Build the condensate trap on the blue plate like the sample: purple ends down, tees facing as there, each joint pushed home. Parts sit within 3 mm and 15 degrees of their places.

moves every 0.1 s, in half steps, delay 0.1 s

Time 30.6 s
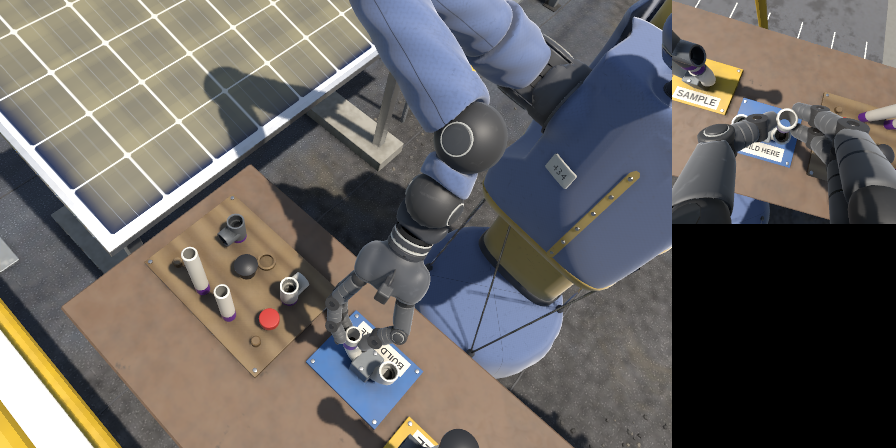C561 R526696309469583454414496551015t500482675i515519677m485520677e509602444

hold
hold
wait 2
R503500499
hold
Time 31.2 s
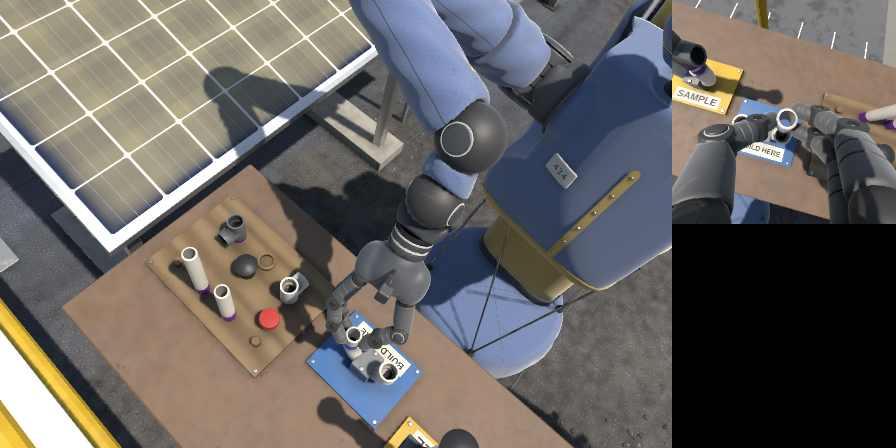C561 R526696309469583454414496551015t500482675i515519677m485520677e509603444

hold
hold
R509502508497500501500
R514510515495500501500
R513514517494500503500
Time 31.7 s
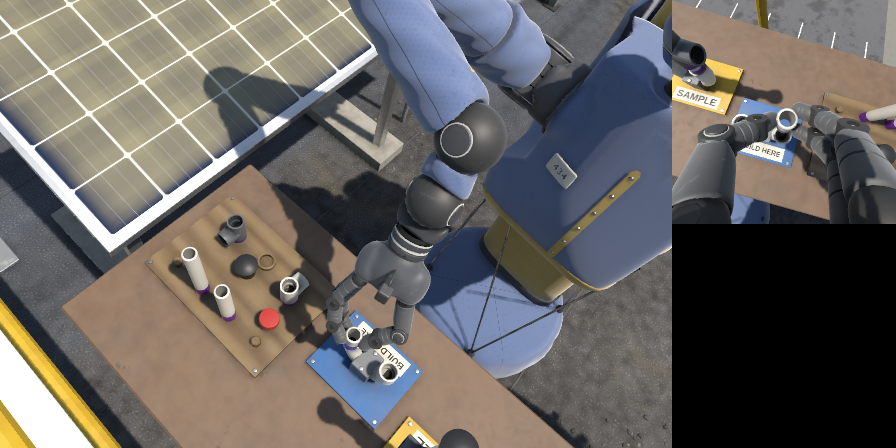C561 R526697309469583454414496551015t500482675i515519677m485520677e509603445

R511514516494500503500t500530484i500473488m500472488
R510512511
R506512506e488518505
R504512500
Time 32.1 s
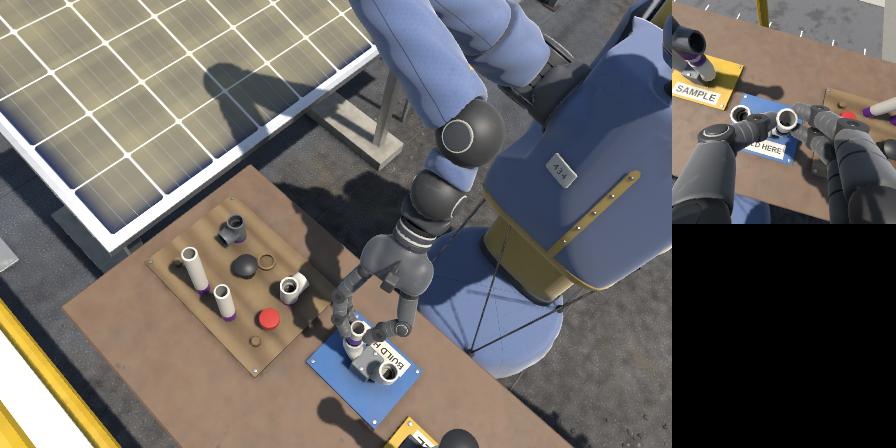C561 R528700313467580450414497551015t500482675i515519677m485520677e508604447

R503512499
R503514499
R504518500
R504524500
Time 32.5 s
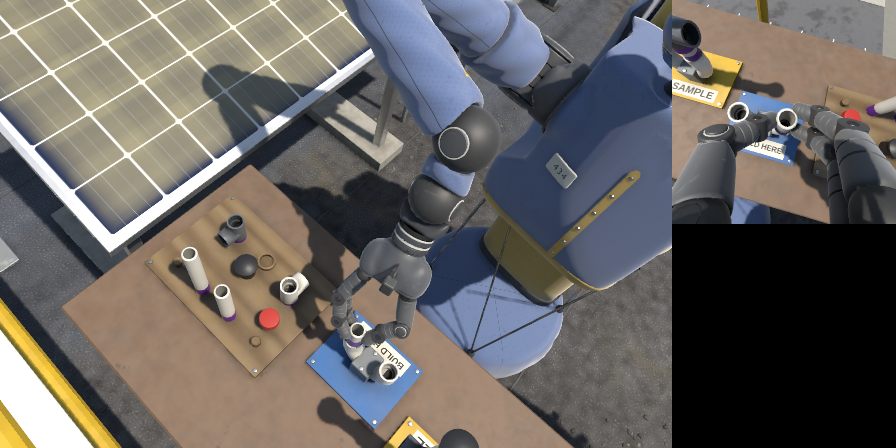C561 R528703313467580450414497551015t500482675i515519677m485520677e507606446

R502526501499500502500e486524496
R502526501
R502530501t500531483i500474489m500473489
R503530499
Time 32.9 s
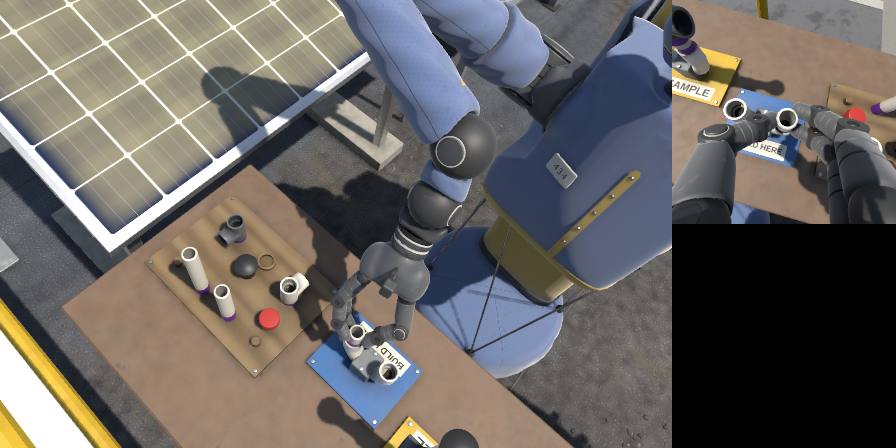C561 R528707313467579449414497552015t500482675i515519677m485520677e505608445

hold
hold
R502514501
R502502501
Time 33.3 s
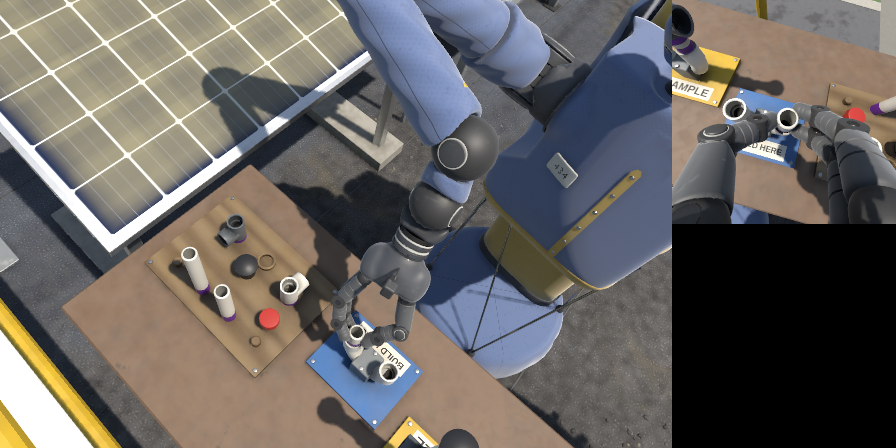C561 R528707313466579450415496552015t500483675i515520677m485521677e506608444

R502496501
R502492501e491510511
hold
R503492499
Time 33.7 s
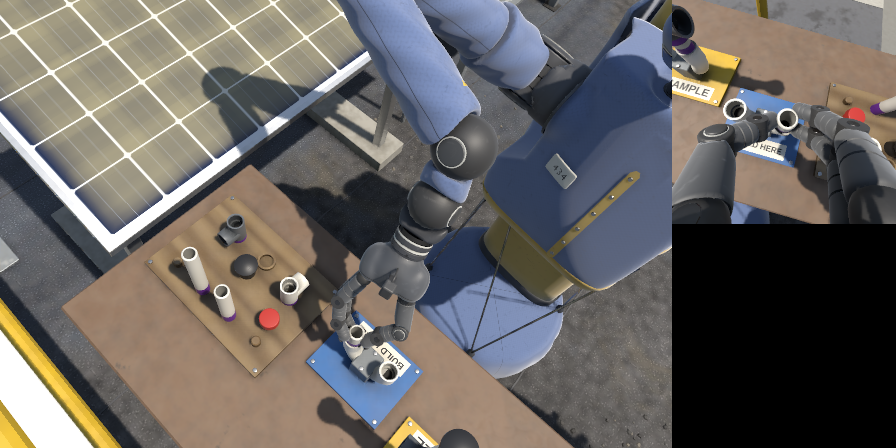C561 R528707313467580450414497551015t500482675i515520677m485520677e506608445

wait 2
R502494501t500516493i500486495m500486495
Rt500501500i500499500m500499500
R503496499t500499500i500501500m500501500
R504494500t500498500i500503500m500503500
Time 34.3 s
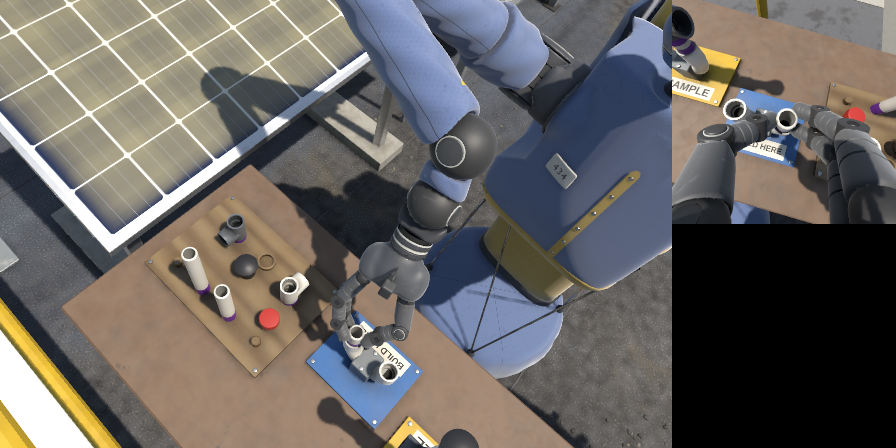C561 R528707313467580450414497551017t500481675i515520678m485521678e506608445

R505486503t500497499i500504499m500504499
R506476506t500492500i500508500m500508500
R507462511t500481500i500516500m500516500
R504452521497500501500t500475501i500522500m500522500e507494539
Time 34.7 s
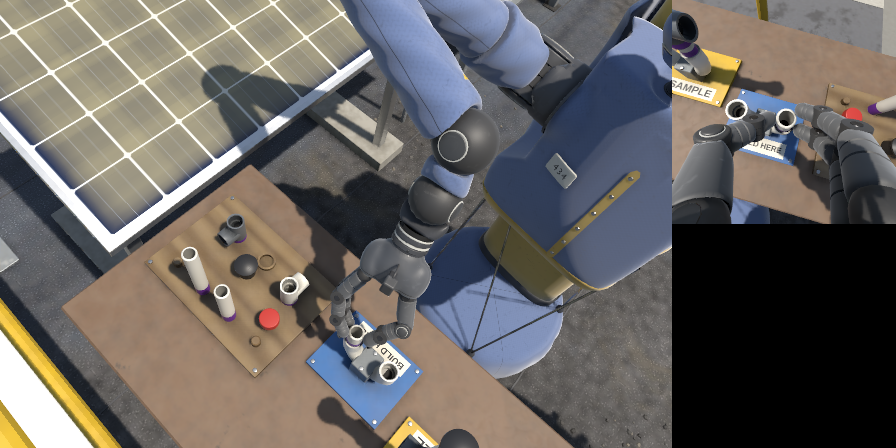C561 R529704314467580450414497551026t500477675i515524677m485525677e506606447

R492454542494502503500i500518500m500518500e500506567
R475462562491504504500e496518593
R461472577489506507500i500505500e490534615
R454482586486506508500e489552626
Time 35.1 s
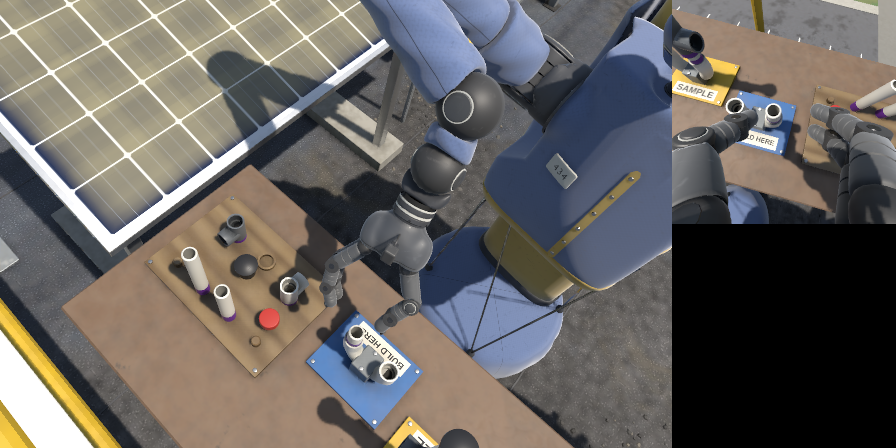C561 R526695322465577447415498553070t500453676i515545678m485546678e508606461

R449490591487506506500e494562631
R446494591490508506500e498568629
R445496589496508502500e503570620
R446494587501508498500e509568610
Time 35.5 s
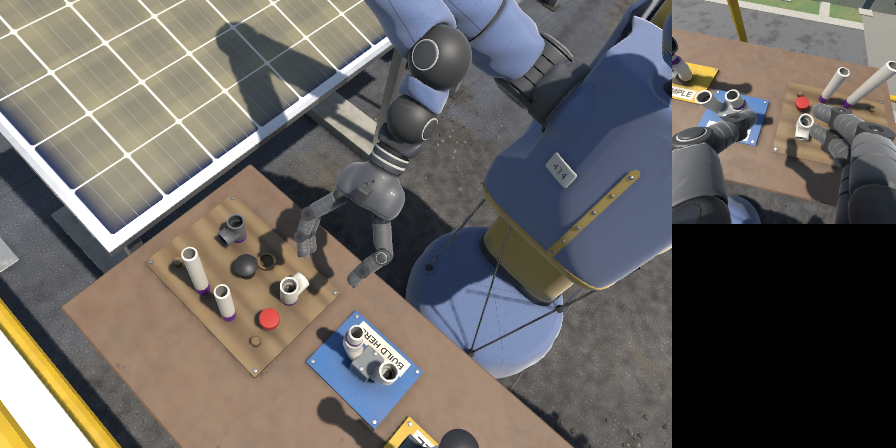C561 R514692342459570442418499557072t500452676i515547678m485547678e507618489

R446494587505508496500e514564601
R446494587509508493500e519558590
R450494580511508493500e516552572
R457494570511506493500
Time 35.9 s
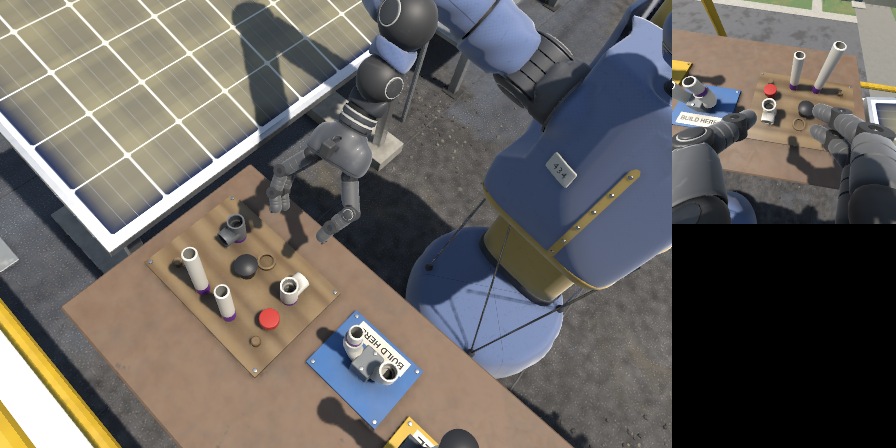C561 R502691362458573446421500561072t500452676i515547678m485547678e510631511

R464494558508504495500
R472494544505502496500
R486496524504502498500e512510523
R498498508
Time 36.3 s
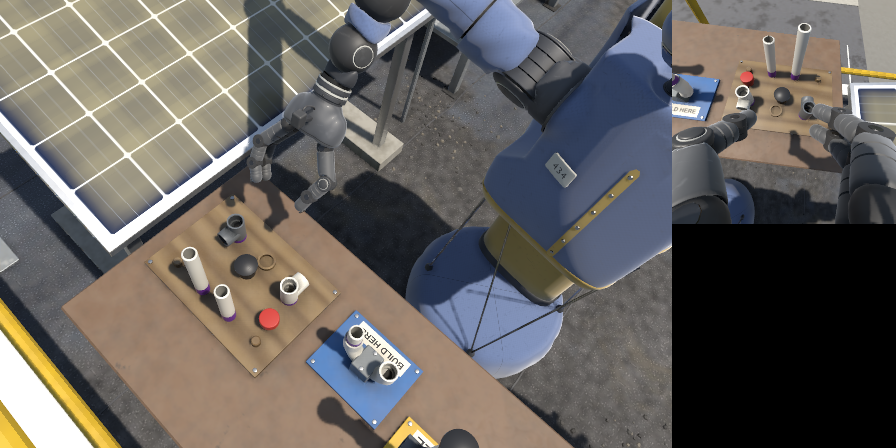C561 R493691375460577450423501563072t500452676i515547678m485547678e513639522

hold
hold
hold
hold
R503496499
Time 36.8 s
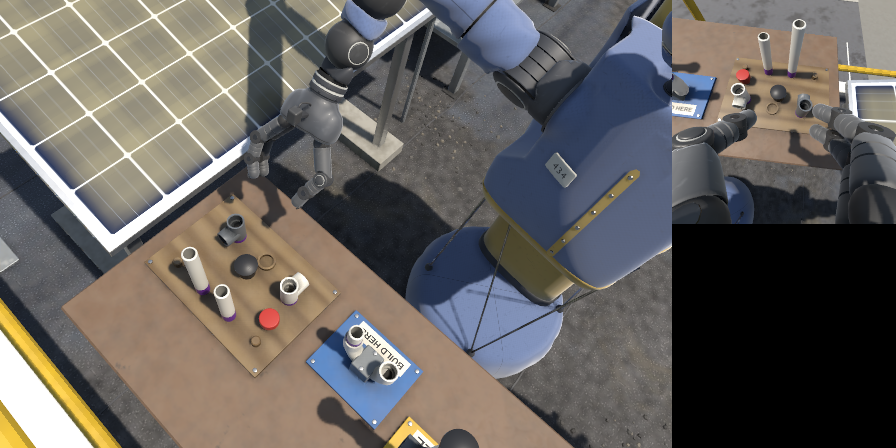C561 R492691376460578452423500564072t500452676i515547678m485547678e514638523

R504494498
hold
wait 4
R502496501
R501496503
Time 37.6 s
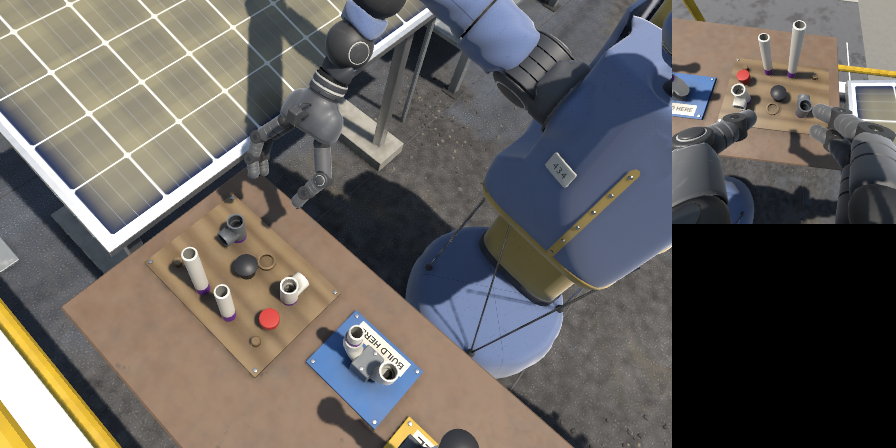C561 R492691376460578452423500564072t500452676i515547678m485547678e514638522

R501498503
R501498503500502500500
R500496504
R499494506
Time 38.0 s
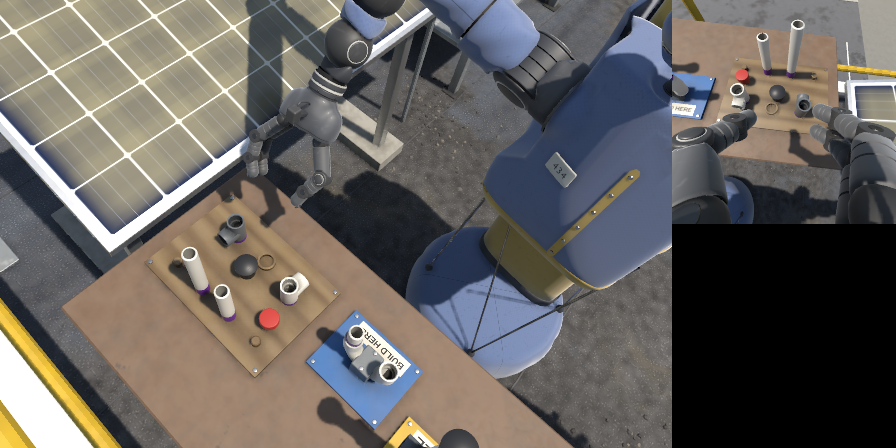C561 R492691377460578452424501564072t500452676i515547678m485547678e514638523

R499496506501502503500
R499496506e507502511
R499496506500502500500e510502515
R498494511500502500500e507508516
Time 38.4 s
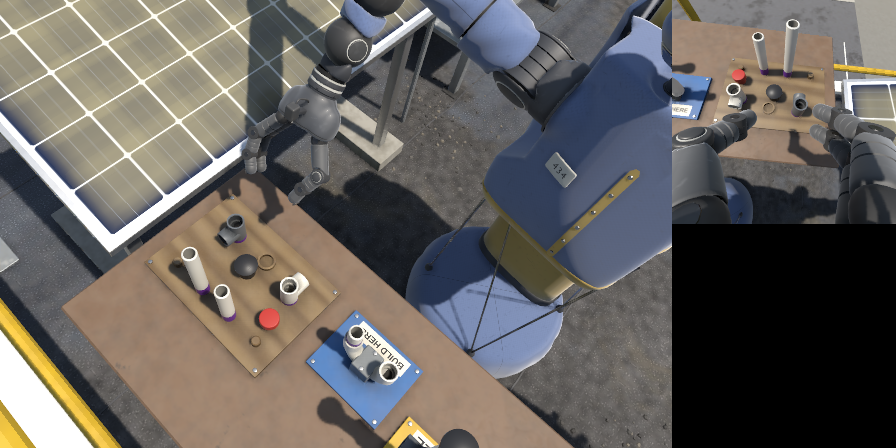C561 R491691378459578452424500565072t500452676i515547678m485547678e515638524

R496494511500502500500e507510516
R496496511500502500500e507510516
R496496511499504502500e507510516
R496496511e509510517
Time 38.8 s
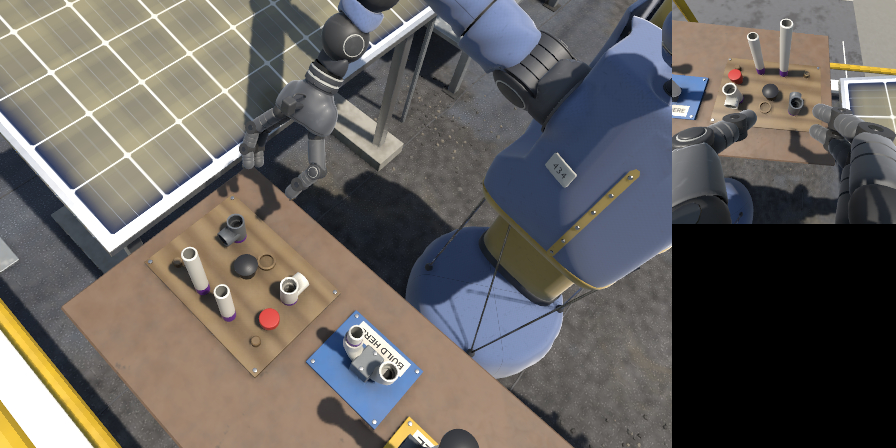C561 R489690381458578453425500566072t500452676i515547678m485547678e516638526

R496496511500504500500e509508517
R495496513e507512516
R494496515500504500500e509510517
R493496517e510510518
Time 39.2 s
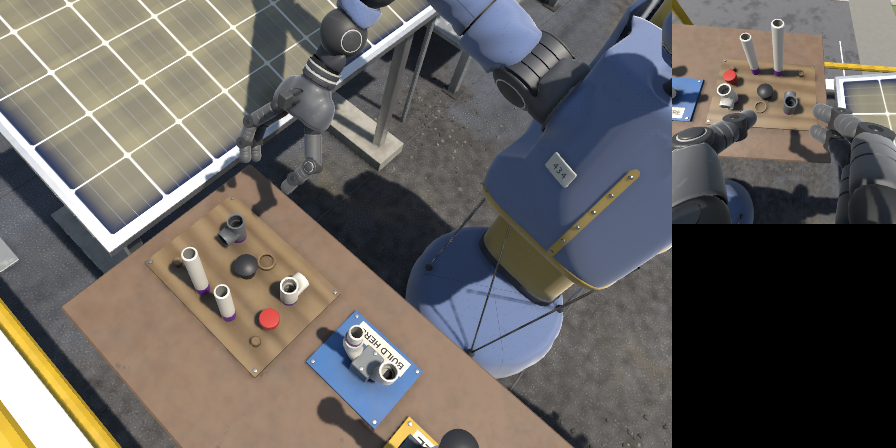C561 R488690383457577453427500568072t500452676i515547678m485547678e518638529

R494494518499504502500e510512518
R494496518e510514518
R493496517499504502500e510512518
R492496518500504500500e510512518
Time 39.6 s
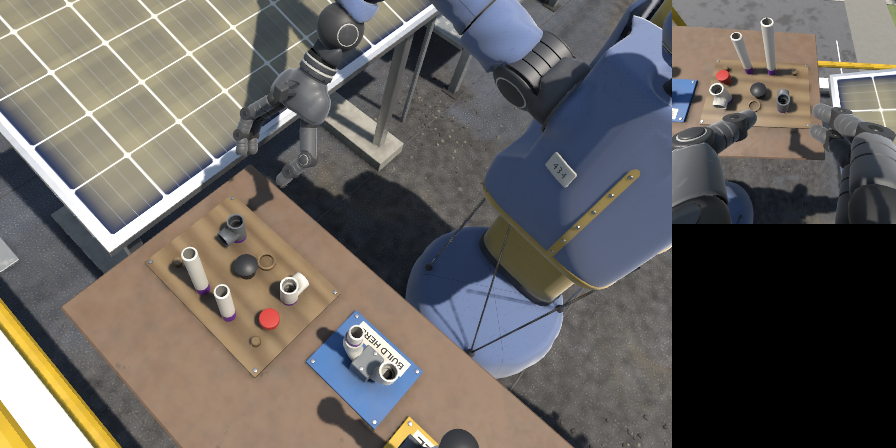C561 R485690387455577454429500570072t500452676i515547678m485547678e520639532

R493496519500504500500e510514518
R493496519500504500500e509516519
R493498519500506500500e509514519
R493496519499506502500e511516521
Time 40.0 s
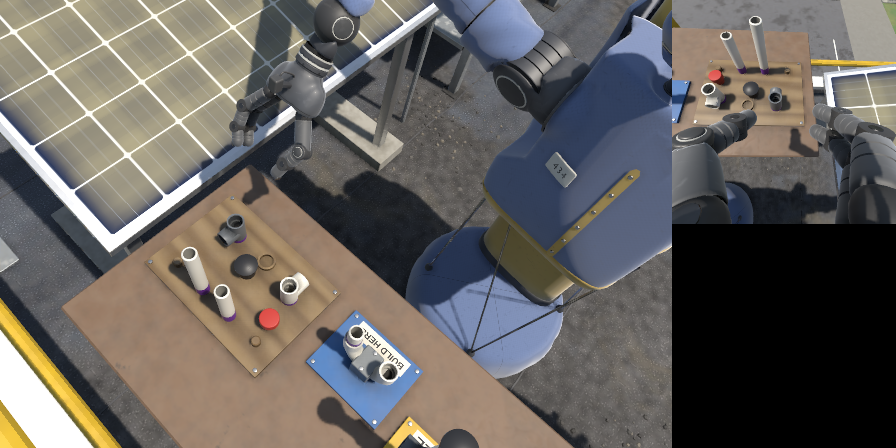C561 R483690392454577456431501573072t500452676i515547678m485547678e523640536

R493498519499504502500e513518522
R493498519498504499500e513518522
R493498519498504499500e511518521
R492498521498504499500e511520521
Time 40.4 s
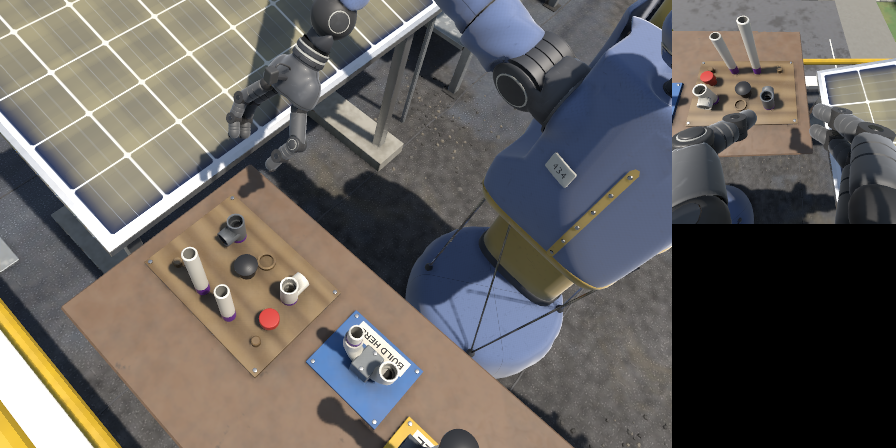C561 R481690396453576456434502575072t500452676i515547678m485547678e525641539

R492500521498506499500e509522519
R493502519e509524519
R493500519500504500500e509522519
R495500520498504499500e509526519
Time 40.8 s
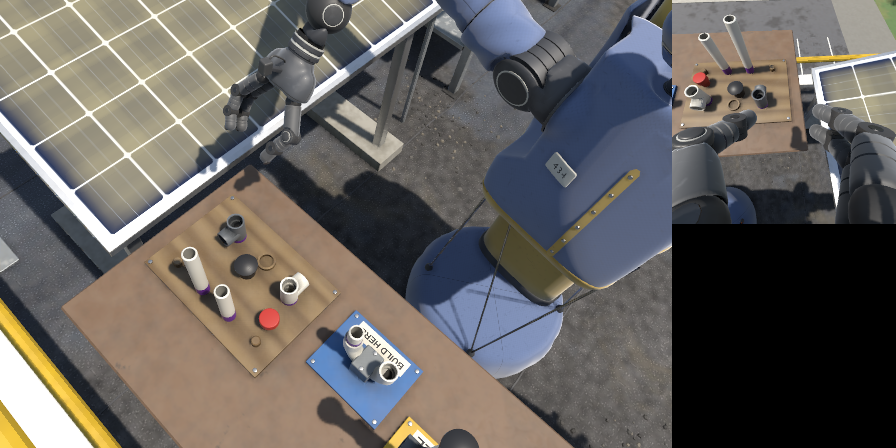C561 R478691401452576457436503577072t500452676i515547678m485547678e528644542

R495502520498504499500e509526519
R493502519498504499500e509526519
R494502518498506499500e508526521
R494504518498506499500e508526518
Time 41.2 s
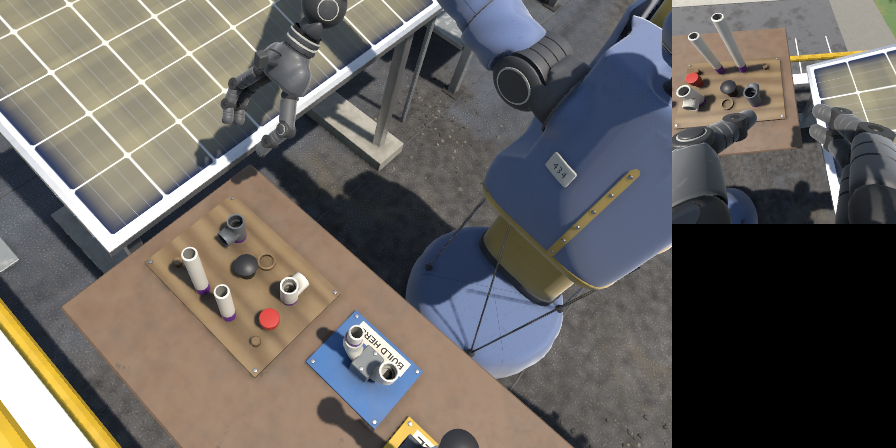C561 R476691405451576457438505579072t500452676i515547678m485547678e530647546

R495504516498504499500e508528518
R495504516498504499500e506532517
R495506516498504499500e505536519
R496506514497502498500e508536518
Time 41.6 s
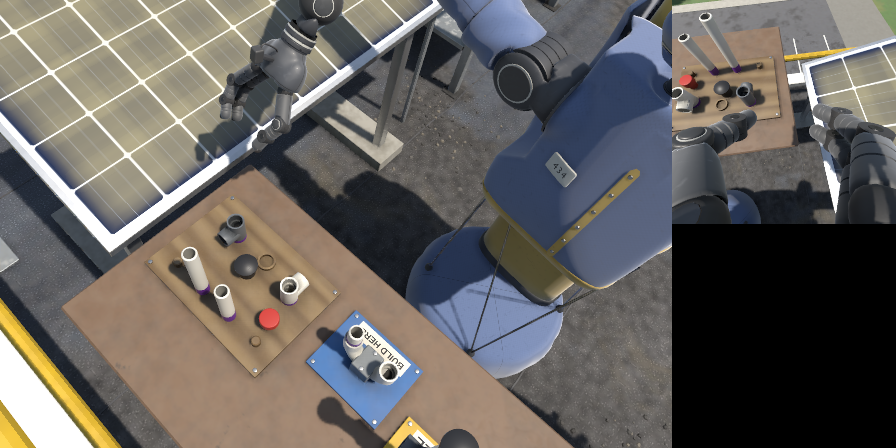C561 R475693409451576457441507580072t500452676i515547678m485547678e532650549

R497506512497502498500e505536515
R497506512498504499500e502536513
R496506511498504499500e500538512
R497508510497502498500e501540510
